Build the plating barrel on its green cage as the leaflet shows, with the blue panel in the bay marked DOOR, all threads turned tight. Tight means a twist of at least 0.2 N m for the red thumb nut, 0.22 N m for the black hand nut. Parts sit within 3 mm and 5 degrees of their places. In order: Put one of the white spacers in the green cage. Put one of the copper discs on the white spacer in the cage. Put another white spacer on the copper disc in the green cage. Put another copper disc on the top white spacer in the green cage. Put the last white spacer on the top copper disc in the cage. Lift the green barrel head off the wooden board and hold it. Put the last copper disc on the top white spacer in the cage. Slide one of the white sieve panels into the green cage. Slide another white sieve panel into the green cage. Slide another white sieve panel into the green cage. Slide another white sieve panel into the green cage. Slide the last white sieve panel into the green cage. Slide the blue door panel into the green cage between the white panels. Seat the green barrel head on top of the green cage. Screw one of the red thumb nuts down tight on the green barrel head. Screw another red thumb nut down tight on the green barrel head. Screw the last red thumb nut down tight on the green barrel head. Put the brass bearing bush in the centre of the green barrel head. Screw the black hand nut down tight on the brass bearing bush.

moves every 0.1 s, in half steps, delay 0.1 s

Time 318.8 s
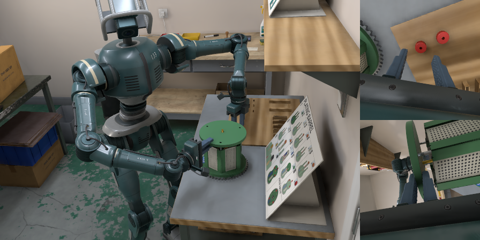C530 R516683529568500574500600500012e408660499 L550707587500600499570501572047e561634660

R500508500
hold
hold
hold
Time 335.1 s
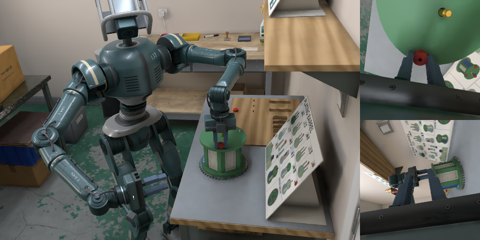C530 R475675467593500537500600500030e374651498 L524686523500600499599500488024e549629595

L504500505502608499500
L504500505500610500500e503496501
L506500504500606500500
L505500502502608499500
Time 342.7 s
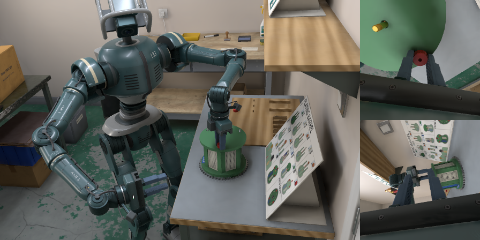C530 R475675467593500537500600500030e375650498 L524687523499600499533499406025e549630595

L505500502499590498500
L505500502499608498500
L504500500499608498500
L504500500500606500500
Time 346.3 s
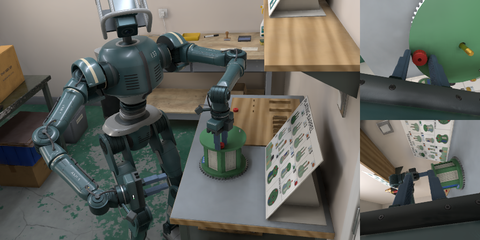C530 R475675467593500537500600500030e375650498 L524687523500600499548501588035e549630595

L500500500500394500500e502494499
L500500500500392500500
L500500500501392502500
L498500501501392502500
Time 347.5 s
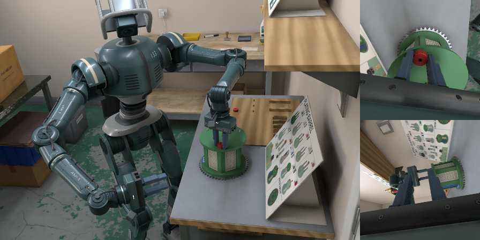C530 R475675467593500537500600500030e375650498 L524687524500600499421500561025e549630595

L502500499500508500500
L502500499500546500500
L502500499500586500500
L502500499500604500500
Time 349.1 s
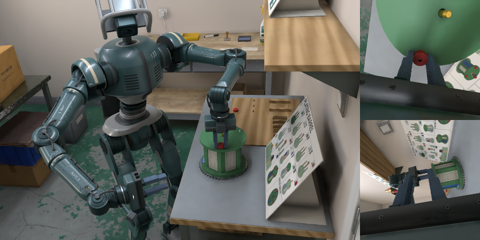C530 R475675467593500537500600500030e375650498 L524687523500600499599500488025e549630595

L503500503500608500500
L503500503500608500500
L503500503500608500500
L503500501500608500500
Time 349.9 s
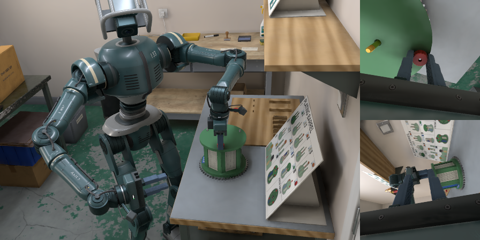C530 R475675467593500537500600500030e375650498 L524687523500600499480499402025e549631595

L504500500500608500500
L504500500500608500500
L504500500500608500500
L504500498500608500500
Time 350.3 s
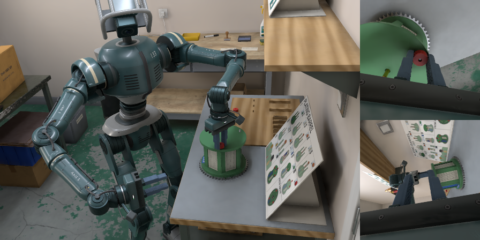C530 R475675467593500537500600500030e375650498 L524687524500600500414500448025e549631595

L504500498498600501500
L502500499498562501500
hold
hold
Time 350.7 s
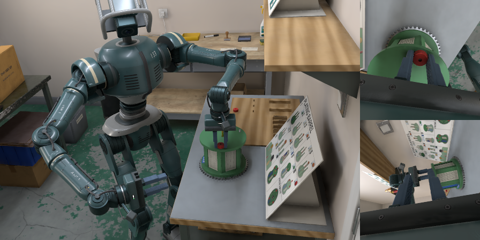C530 R475675467593500537500600500030e375650498 L524687524500600500401500513025e549631595

hold
L502500499500500500510
hold
hold
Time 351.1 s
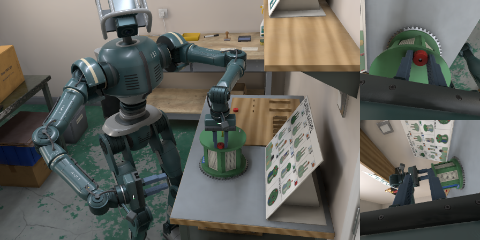C530 R475675467593500537500600500030e375650498 L524687524500600500401500514032e549631595

hold
L500500500500474500500
L500500500500432500500
L500500500500404500500e502492499
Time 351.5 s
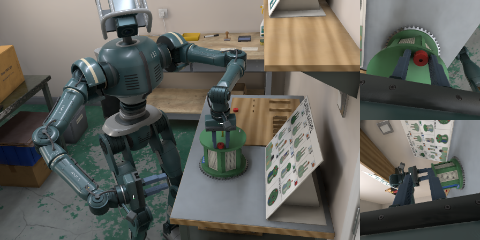C530 R475675467593500537500600500030e375650498 L524687523500600500400500499035e549631595

L500500500500392500500
L500500500500390500500
L500500500500392500500
L500500500500394500500
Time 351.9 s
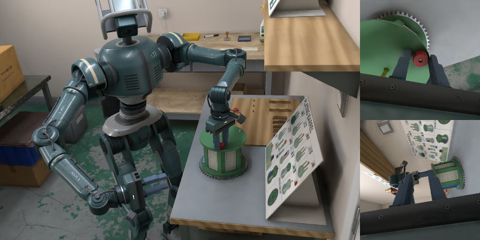C530 R475675467593500537500600500030e375650498 L524687523500600499432499427035e549630595

L498500501500394500500
L498500501500392500500
L500500500500392500500
L500500500500392500500
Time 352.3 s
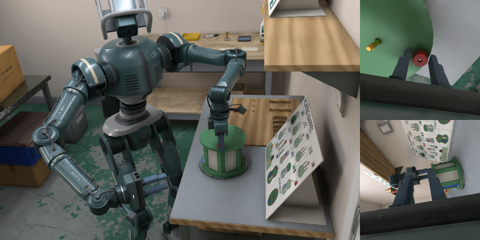C530 R475675467593500537500600500030e375650498 L524687523500600499506499400035e549630595

L500500500500392500500
L500500500500392500500
L500500500500392500500
L500500500500392500500
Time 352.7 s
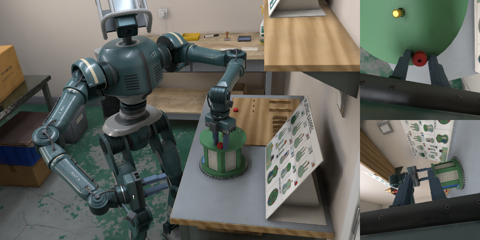C530 R475675467593500537500600500030e375650498 L524687523500600499584500445035e549630595

L500500500500392500500
L500500500500392500500
L500500500500392500500
L500500500500392500500e502492499
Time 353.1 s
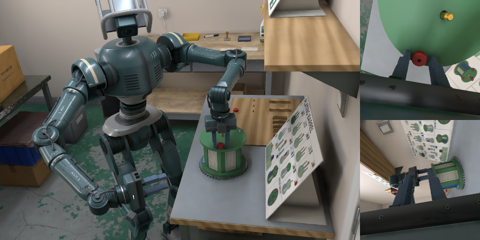C530 R475675467593500537500600500030e375650498 L524687523500600499599500514035e549631595

L500500500500392500500
L500500500500392500500
L500502500500392500500
L500500500500392500500
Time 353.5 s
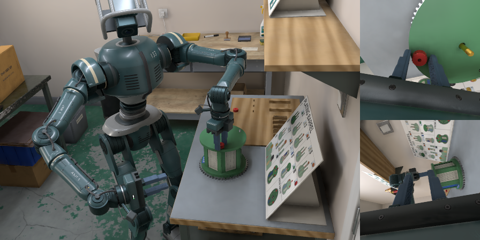C530 R475675467593500537500600500030e375650498 L524687523500600499557501582035e549630595

L500500500500392500500
L500500500500392500500
L500500500500390500500
L500500500500394500500
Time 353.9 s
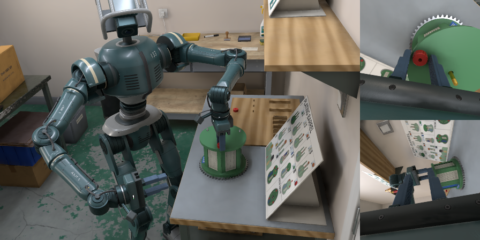C530 R475675467593500537500600500030e375650498 L524687523500600499478501598035e549630595

L500500500501394502500
L500500500501418502500
L500500500500460500500
hold
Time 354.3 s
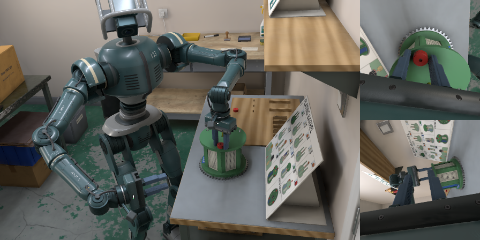C530 R475675467593500537500600500030e375650498 L524687523500600499422500563035e549630595

hold
L500500500500500500465
hold
hold
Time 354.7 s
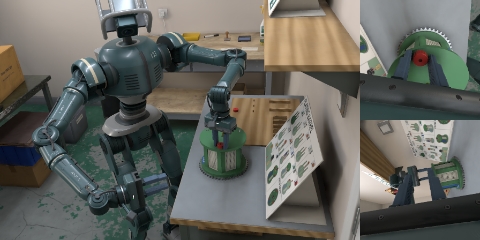C530 R475675467593500537500600500030e375650498 L524687523500600499421501562027e549630595

L502500499
hold
hold
L502500499500524500500
L502500499500566500500
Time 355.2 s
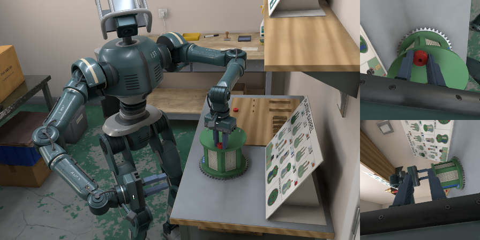C530 R475675467593500537500600500030e375650498 L524687523500600499423500564025e549630595

L502500499500594500500
L502500499500604500500
L502500499500604500500
L502500499500606500500
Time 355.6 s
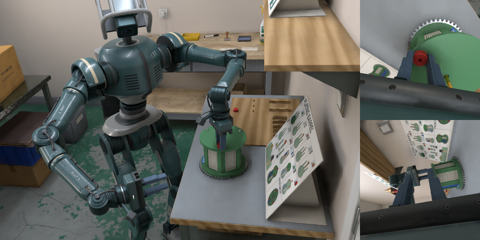C530 R475675467593500537500600500030e375650498 L524687523500600499492501600025e549631595

L501500502500606500500
L501500502500604500500
L501500502500604500500
L501500502500606500500
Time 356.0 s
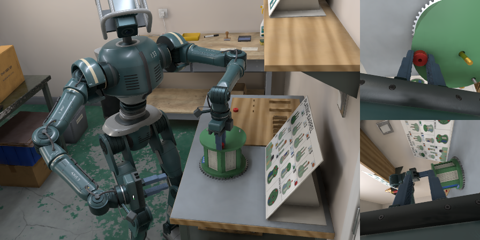C530 R475675467593500537500600500030e375650498 L524687523500600500558501582025e549631595

L501500502500604500500e503490501
L503500501500604500500
L503500501500604500500
L503500501498604501500
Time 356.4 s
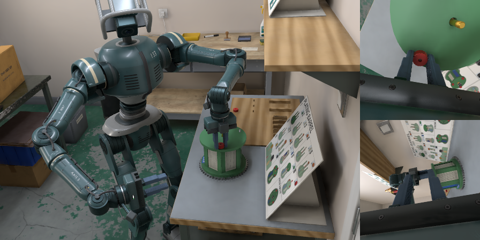C530 R475675467593500537500600500030e375650498 L524687523500600500599500516025e549630594

L503500501498606501500
L503500501500604500500
L503500501500604500500
L503500501500606500500
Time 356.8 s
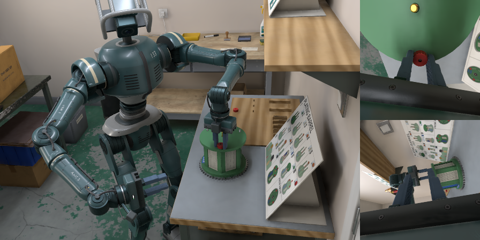C530 R475675467593500537500600500030e375650498 L524687523500600499581500441026e549630595

L503500501500606500500
L502500499500608500500
L500500500500606500500
L500500500500608500500
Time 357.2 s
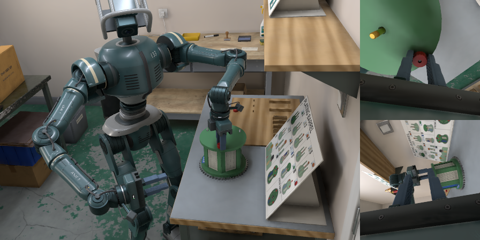C530 R475675467593500537500600500030e375650498 L524687523500600499514499401026e549630595

L498500501500606500500
L498500501500608500500
L499500503500606500500
L501500502500604500500
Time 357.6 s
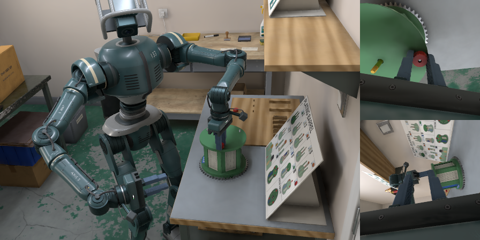C530 R475675467593500537500600500030e375650498 L524687523500600499439499421026e549631595

L501500502500584500510
L501500502500540500509
hold
hold
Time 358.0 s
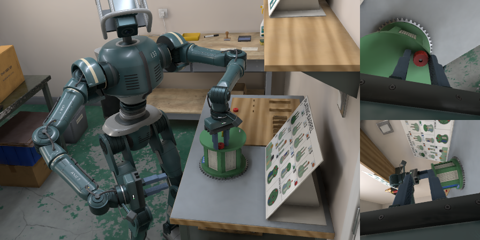C530 R475675467593500537500600500030e375650498 L524687524500600499409500458035e549631595

L500500500500480500500
L500500500500446500500
L500500500500422500500
L500500500500414500500
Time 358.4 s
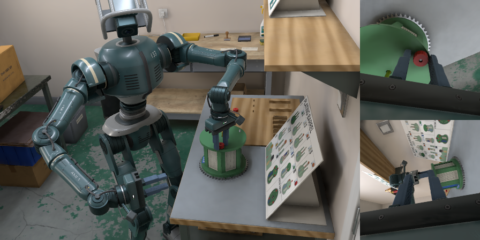C530 R475675467593500537500600500030e375650498 L524687524500600499424499435035e549631595

L500500500500416500500
L500500500500416500500e502492499
L500500500500414500500
L500500500500414500500
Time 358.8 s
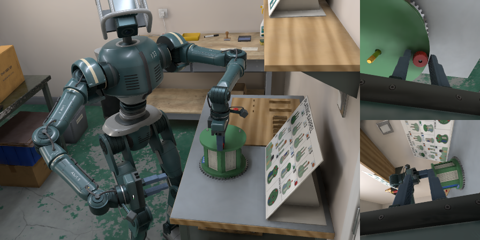C530 R475675467593500537500600500030e375650498 L524687524500600499486499401035e549630595

L500500500500434500500
L500500500500470500500
hold
hold
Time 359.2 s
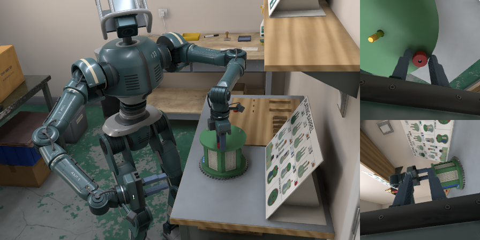C530 R475675467593500537500600500030e375650498 L524687524500600499517499401035e549630595

L500468500500500500512
L502436504500498500500
L507428525500494500500
L511444547500490500500
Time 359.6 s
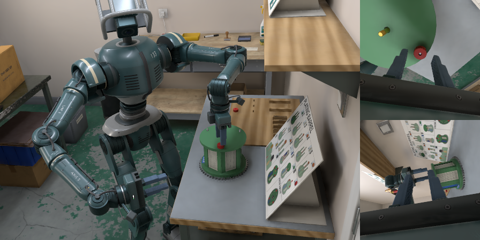C530 R475675467593500537500600500030e375650498 L524678525500600499518499402047e549627595

L514472548500480500500
L513496545500470500500
L514512553502464499500
L516520569502464499500
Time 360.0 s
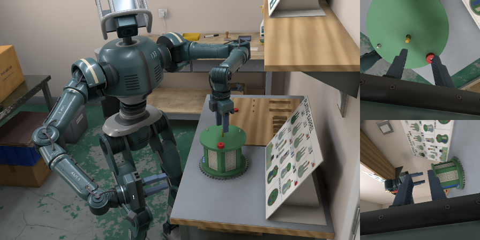C530 R475675467593500537500600500030e375650498 L527673535500600499535499406047e554623604

L520522578501464502500
L522524582501464502500
L520526583500464500500
L521526585500464500500
